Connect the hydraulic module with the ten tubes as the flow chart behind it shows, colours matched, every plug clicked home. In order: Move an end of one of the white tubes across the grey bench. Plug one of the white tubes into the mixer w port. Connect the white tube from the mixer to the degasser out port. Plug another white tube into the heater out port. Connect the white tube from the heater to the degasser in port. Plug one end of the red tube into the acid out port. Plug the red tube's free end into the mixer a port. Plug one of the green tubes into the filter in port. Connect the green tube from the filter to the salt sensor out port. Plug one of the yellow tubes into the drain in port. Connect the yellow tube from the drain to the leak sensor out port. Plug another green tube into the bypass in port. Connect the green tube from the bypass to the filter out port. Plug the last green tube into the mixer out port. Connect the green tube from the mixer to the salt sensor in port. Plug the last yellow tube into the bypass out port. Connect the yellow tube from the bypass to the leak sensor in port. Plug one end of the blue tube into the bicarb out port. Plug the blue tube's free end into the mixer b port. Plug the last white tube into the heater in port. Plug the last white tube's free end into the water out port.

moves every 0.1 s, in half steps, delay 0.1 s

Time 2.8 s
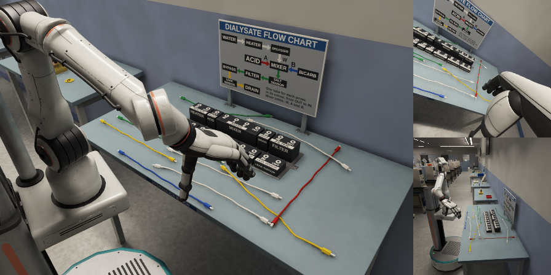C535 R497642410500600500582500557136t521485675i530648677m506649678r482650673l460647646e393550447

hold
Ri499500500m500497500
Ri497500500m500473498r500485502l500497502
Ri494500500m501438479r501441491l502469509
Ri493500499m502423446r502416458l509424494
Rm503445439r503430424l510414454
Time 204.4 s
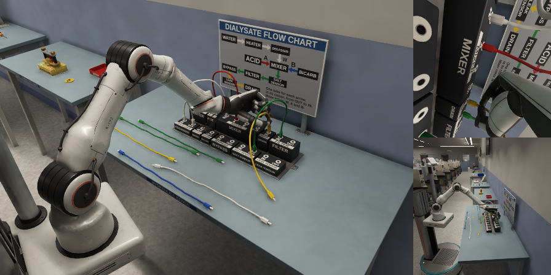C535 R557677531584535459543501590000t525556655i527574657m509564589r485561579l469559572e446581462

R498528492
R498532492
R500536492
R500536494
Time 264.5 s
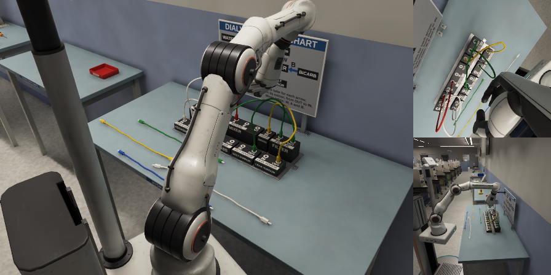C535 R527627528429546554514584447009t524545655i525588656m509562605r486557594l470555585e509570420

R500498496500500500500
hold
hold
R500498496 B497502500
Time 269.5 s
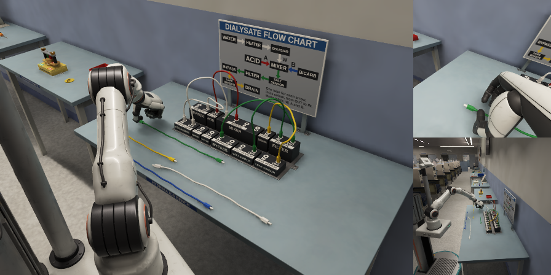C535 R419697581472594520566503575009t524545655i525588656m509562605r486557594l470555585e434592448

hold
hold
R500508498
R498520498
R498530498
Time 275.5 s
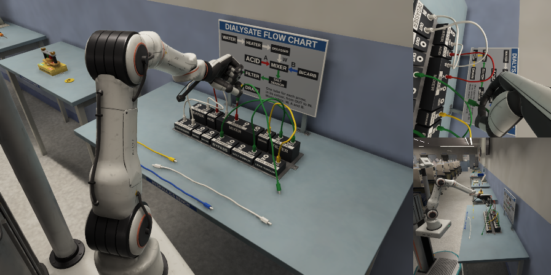C535 R531640533583556503501494600000t525556655i526575656m509564589r485561580l469560572e456558408

R565550532495490472500
R526598513498494486500
R504614500
R498606498
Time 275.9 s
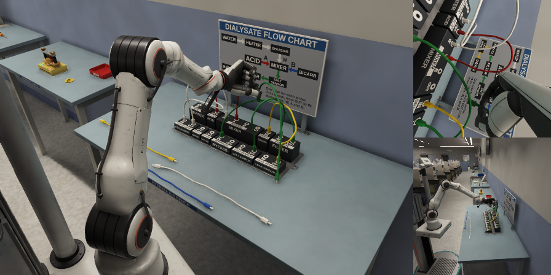C535 R546649540592539506494500600000t525556655i526575656m509564589r485561580l469560572e463565420

R496582498
R496560498
R498534498
R500518496
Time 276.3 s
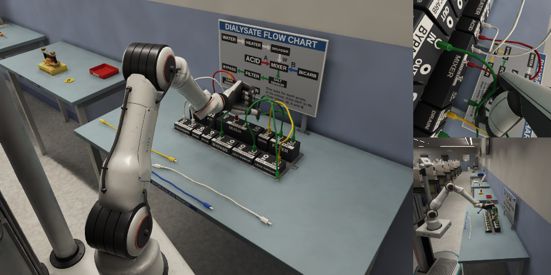C535 R546668540592538507493499600000t525556655i526575656m509564589r485561580l469560572e466572429

R500506496t502517490i504484490
Rt501513493i503487493r500501499l500500499
Rt501509496i502491496m500501499r500501498
Rt500509495m500500499r500501499
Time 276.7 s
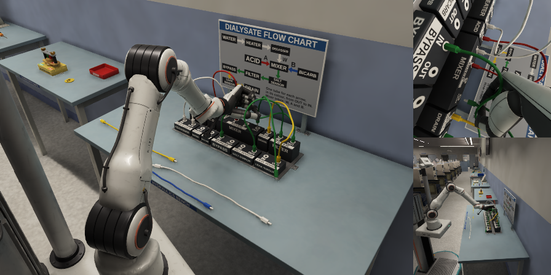C535 R546670540592538507493499600000t525556655i527575657m509564589r485561579l469560572e466573430

Ri499491495
Rm500500501l501500501
Rm500500501
R498496496
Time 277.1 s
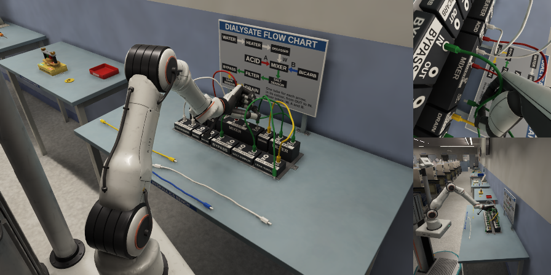C535 R546670540592538507493499600000t525555655i527575657m509564588r486561579l468560571e466573430

hold
R498498498
hold
hold
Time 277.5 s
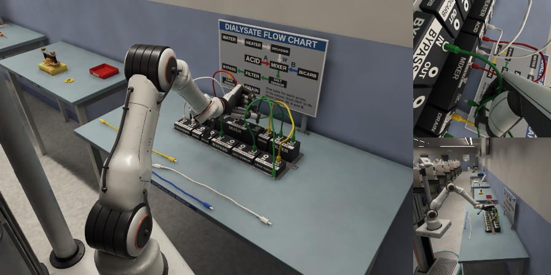C535 R546670540592538507493499600000t525555655i527575657m509564589r486562579l469560572e466573430

hold
hold
hold
R502504500504500498500
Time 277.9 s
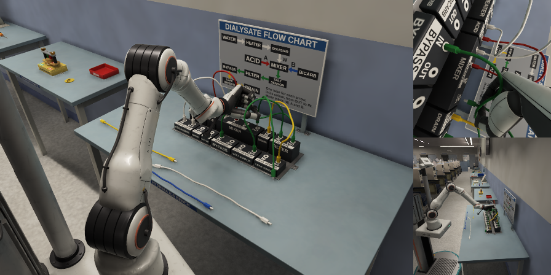C535 R546670540592538507493499600000t525555655i527575657m509564589r486562579l469560572e466573430

R504510502506500494500
R502516500t501511495i502490495
R500514498t500510495i501491495
R498514496
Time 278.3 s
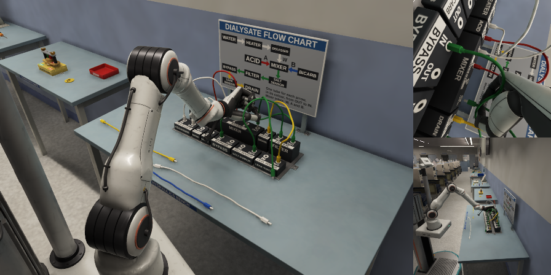C535 R547673541593535508493496600000t525555655i527575657m509564589r486562579l469560572e467575432

R500514496i502491495
hold
R500500498
R498500498t501512494i502489494
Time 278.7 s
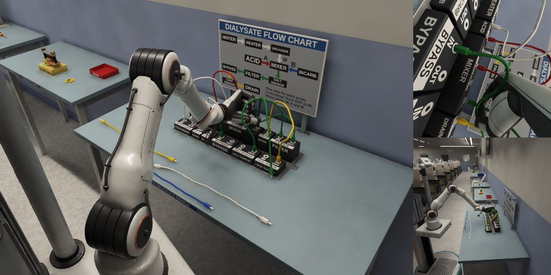C535 R547675541593535508493496600000t525556655i527575657m509564589r486562579l469560572e467576433

Rt501513493i502487493
Rt501516491i503485491
R500504496t502518490i504483490
R500510496t502520489i504482489
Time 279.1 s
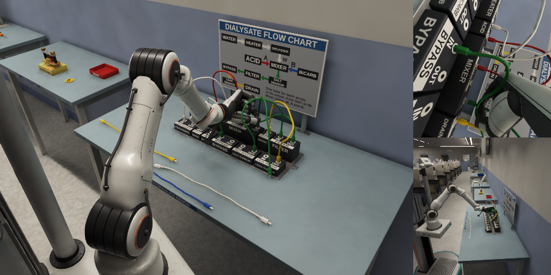C535 R546675541593536508493496600000t525556656i526575657m509564589r486562579l469560572e467576433

R500516496
R498520496
R498520496
R498522496
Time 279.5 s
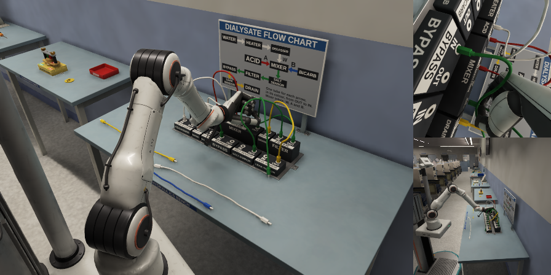C535 R547677541593535508493496600000t525556655i526575657m509564589r486562579l469560572e468577434

R500528496
R500530494
R498534492
R498540492
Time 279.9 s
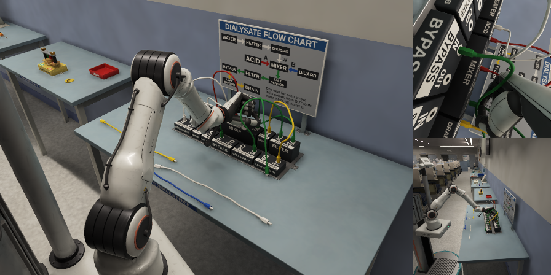C535 R547678541593535509493495600000t525556655i526575657m509564589r486562579l469560572e468578435

R500534496
Ri504481488
hold
hold
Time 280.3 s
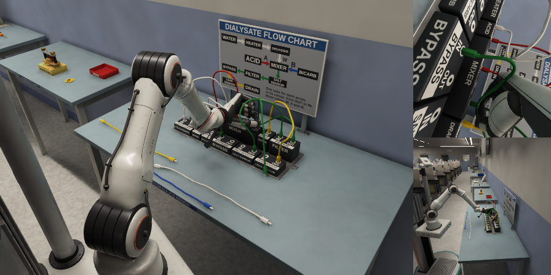C535 R547679541593535509493495600000t524556655i526575657m509564589r486562579l469560572e468579436

R498510494
R498490494
R500490496
hold
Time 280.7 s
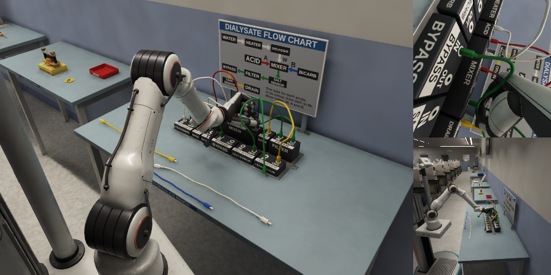C535 R546678541593536508492496600000t525556656i527575657m509564589r486562579l469560572e468577434

Rt502518490i503483490
R500496496t501514493i502487493m500500499l500500499
Rt501511494i502490494
Rt501507495i501495496m500499502r500499502l501499502
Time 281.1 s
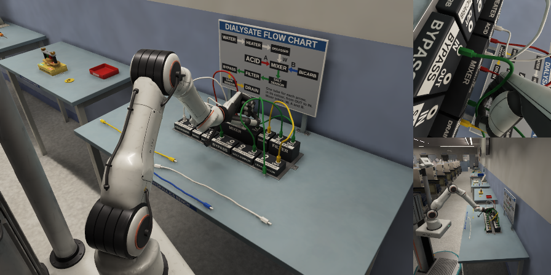C535 R546678541593536508493497600000t524556656i526575657m509564588r486562579l468560572e468577434

Rt501498497i500505498m500498510r500498506l502497508
Rt500491499i498512499m500496512r500496512l502496510
Rt500489500i498513500m499499513r500498507l501498507
hold
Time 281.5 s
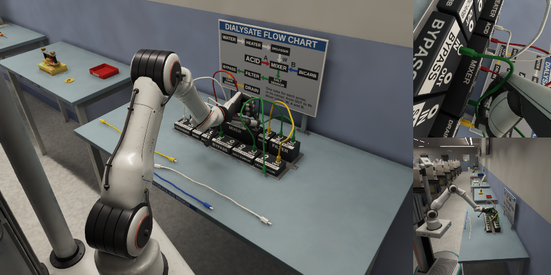C535 R547678541593536508493496600000t525553654i526580656m509561597r486559586l469556578e468577434

Rt500495500m500502505r500500503l500500503
Rt500497500i500500501m500501502
Ri500499500r500500503
Rm500500501r500499502l501500501
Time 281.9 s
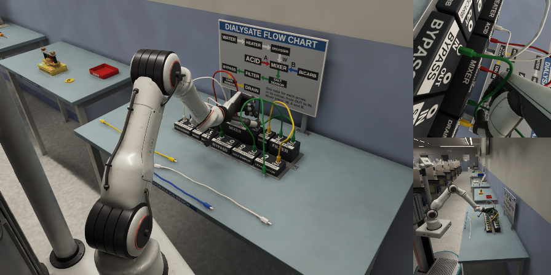C535 R546678541593535508493496600010t525544654i525590657m509562605r486558591l469556583e468577434

Rr500499502l501500501
Rt500500501
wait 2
R488494496t500500501
R474490495t500501501
R458476495t500501500
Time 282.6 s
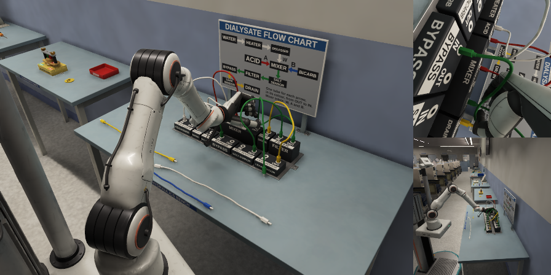C535 R546677541593536508493496600010t524544655i525589657m509562605r486557594l470556585e467577434

R454458493
R468426495
R486398498
R496376498
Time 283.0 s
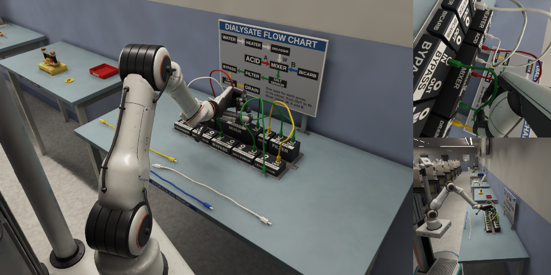C535 R537669540593535509492496600009t524545655i525589657m509562605r486557594l470556585e462571429

R500372498
R506396498
R512440498500504500500
R526520501504508500500
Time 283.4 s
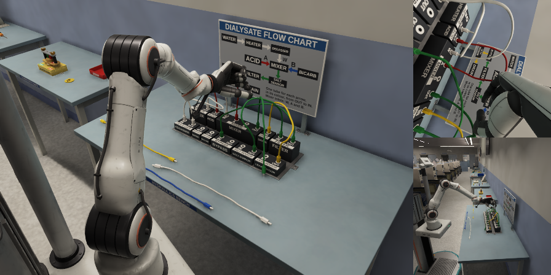C535 R537643540593535508492496600009t524545655i525589657m509562605r486557594l470556585e459562417

R534578501508512500500
R522558493520526505500
R500488482532540509500
R477430467536548515500
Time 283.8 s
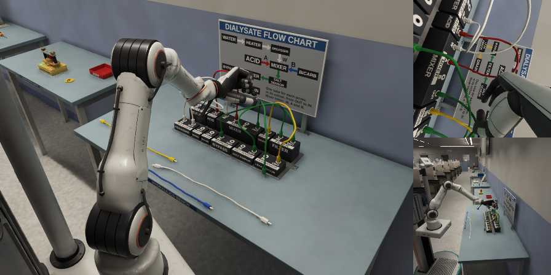C535 R543652540593537500504490599009t524545655i525589657m509562605r486557594l470556585e461567424

R465412457532550519500
R461418455529552523500
R463440455527554525500
R471466457525556523500
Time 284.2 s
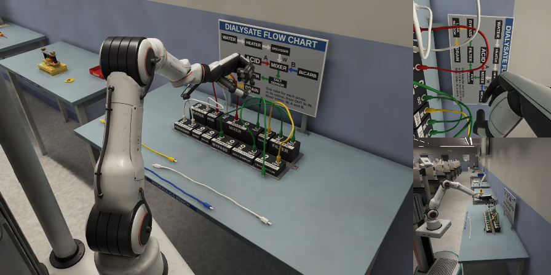C535 R536637531583552479541469586009t524545655i525589657m509562605r486557594l470556585e455565421

R479486459524556519500
R485502460524558517500
R491512458526560515500
R497522458526558513500
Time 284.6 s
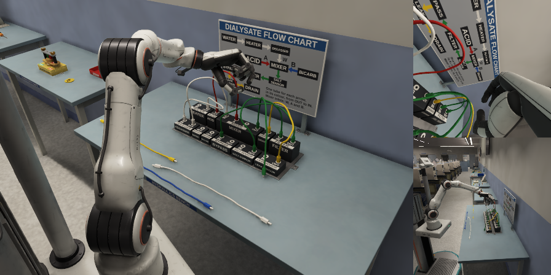C535 R530634521561570462576464555009t524545655i525589657m509562605r486557594l470556585e454567425

R501528456526558513500
R501530456526558513500
R501532454526558513500
R499530452526558515500
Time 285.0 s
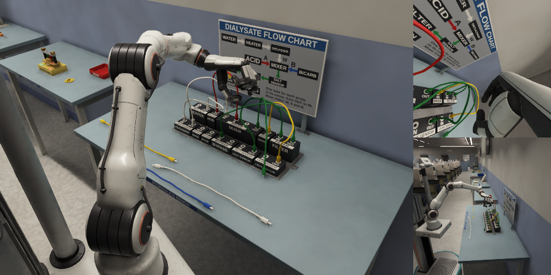C535 R529640513535584458593466511009t524545655i525589657m509562605r486557594l470556585e457572432

R497530450526558517500
R497526452526556517500
R499528452526558517500
R499524454524558517500
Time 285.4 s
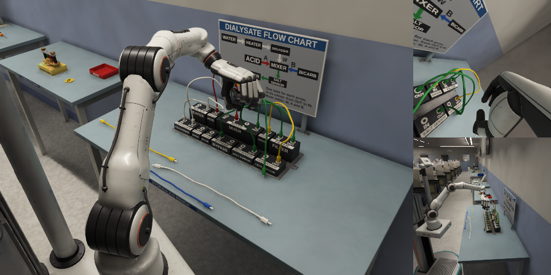C535 R527648503509594468592480466009t524545655i525589657m509562605r486557594l470556585e462574433

R499522454524556519500
R499522456524556519500
R501522458522556519500
R503524462522558519500
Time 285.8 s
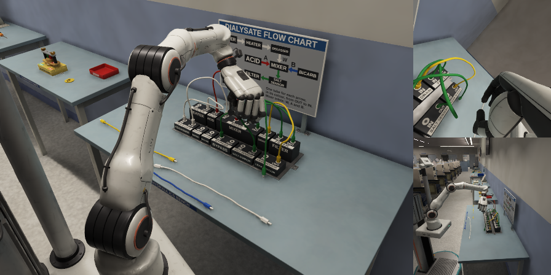C535 R525654496486598488571501429009t524545655i525589657m509562605r486557594l470556585e469573429

R503524464522558519500
R505524466520556519500
R505522468520556519500
R507524470520558519500
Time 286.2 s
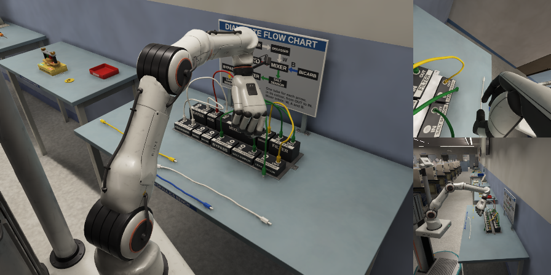C535 R525659490473595513533522408009t524545655i525589657m509562605r486557594l470556585e475571423

R507522474518556518500
R507524476518556518500
R507524476519558521500
R509522476519558521500
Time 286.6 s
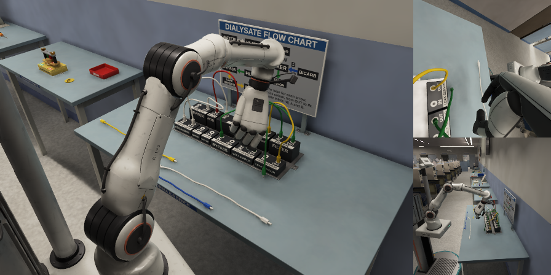C535 R526665487472588539488537408009t524545655i525589657m509562605r486557594l470556585e481568415

R511522478518556518500
R509522478518556518500
R509522478518556518500
R509522478518556518500
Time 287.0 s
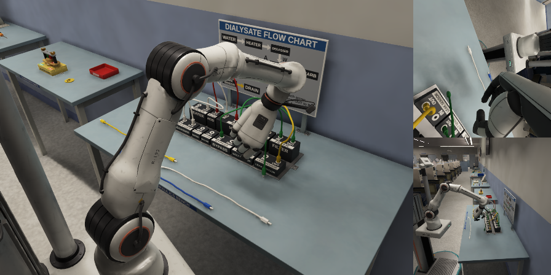C535 R529670484482577561445543429009t524545655i525589657m509562605r486557594l470556585e483565407

R507522480516554518500
R504514486512534510500
hold
R498500496500500500500
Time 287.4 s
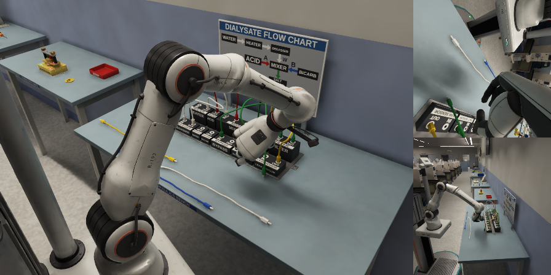C535 R532674482498568573419541459009t524545655i525589657m509562605r486557594l470556585e483562400

R498498498
R498500498500502502500
R500508494508522508500
R504516488514544514500
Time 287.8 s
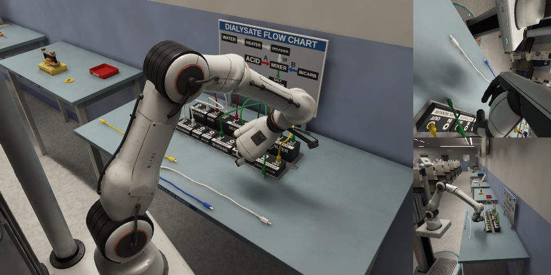C535 R532674481498568573418541460009t524545655i525589657m509562605r486557594l470556585e483562400

R506518486516556518500
R506520486518558518500
R506520488518558518500
R508520490518556518500
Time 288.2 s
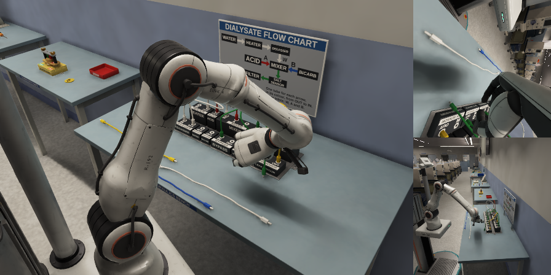C535 R534678480519561577405532498009t524545655i525589657m509562605r486557594l470556585e482560394

R512522494514552518500
R514522496512544514500
R514522504508530510500
R514522510504518506500
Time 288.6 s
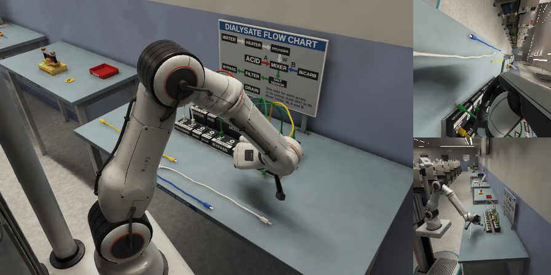C535 R538682479540557572409517537009t524545655i525589657m509562605r486557594l470556585e482560392

R508516508502508502500
hold
R498498498
hold
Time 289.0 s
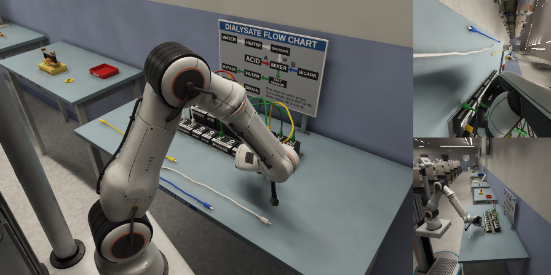C535 R540686481544557569412513545009t524545655i525589657m509562605r486557594l470556585e484561394

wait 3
R498498500
hold
hold
R500498498
hold
R502502502500502502500
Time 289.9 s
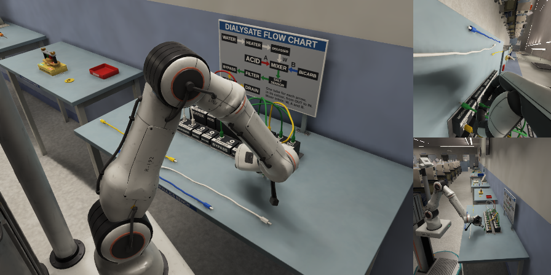C535 R540686481544557569412514545009t524545655i525589657m509562605r486557594l470556585e484561394

R506512512498508504500
R509520520498512506500
R511524524498512508500
R513524524498510508500
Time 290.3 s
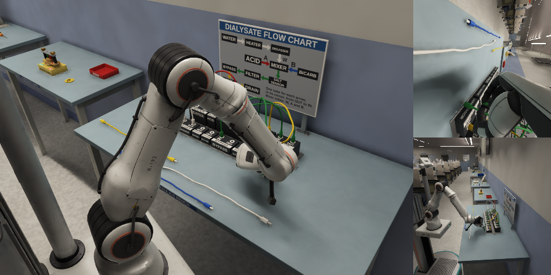C535 R542689484546560566414511550009t524545655i525589657m509562605r486557594l470556585e486562396

R511520520500508504500
R510512514
R506508508
R504504506500500500500
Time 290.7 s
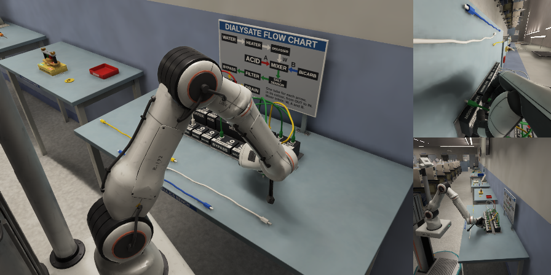C535 R545693489547561563416509554009t524545655i525589657m509562605r486557594l470556585e490566400

hold
hold
hold
hold
R498498496t500502500i500498500
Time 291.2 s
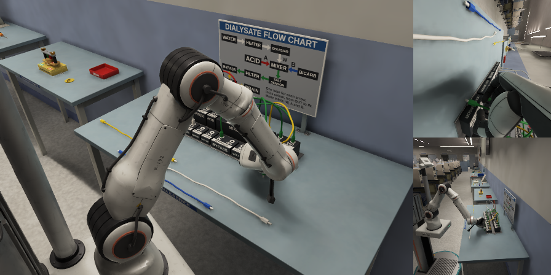C535 R545694489547561563416509554009t524545655i525589657m509562605r486557594l470556585e490566401

R498498494t500504500i501495500
Rt500504500
Rt500504500i501495500
Rt500503500i500495500
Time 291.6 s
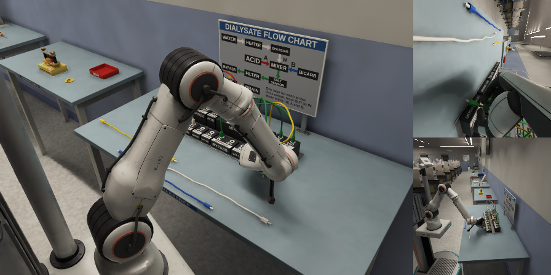C535 R545694489547561563416509554003t524549655i526585657m509562605r486557594l470556585e490566400

Rt500503500i500495500
Rt500503500i500495500
Rt500504500i501495500
Rt500504500i501495500
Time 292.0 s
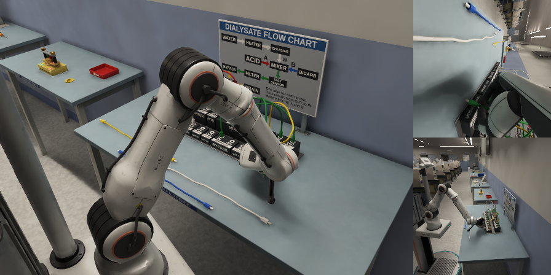C535 R545694489547561563416509554000t524552655i526579657m509562605r486557594l470556585e490566400

R498496498t500504499i501494499
R498490498t500505499i501494499
R498482498t500501499i500498499
R500470498t501508495i501492495m500500498r500500498l500500498
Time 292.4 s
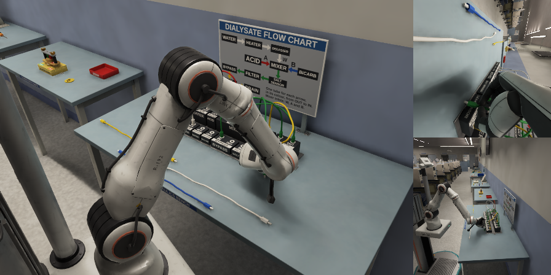C535 R545693489547561563416509554000t525554656i527576658m509562605r486557594l470556585e490566400

R500460498t502516492i503485491m500499495r500500496l501500496
R500454498t503521489i504481488r500500496
R498458498m500500495r500500496l501501496
R500474500t501517491i500484490m500500495r500500496l501501496
